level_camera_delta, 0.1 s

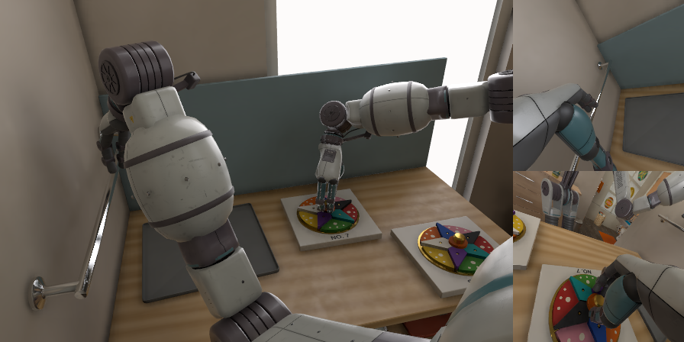R 181 652 926, -2 100 -2, -41 -3 -91, 34, tips 21 31 153, 33 85 155, 9 85 155. L -256 362 642, 0 100 0, 74 0 -67, 119, tips 21 14 152, 30 -130 154, 6 -130 154. Base. Camera 723, -3 50 87, 100 5 0

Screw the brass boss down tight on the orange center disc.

R500499502500470498501t500500500m500500500 L500500499500500500500t500500500i500500500m500500500 B500500500
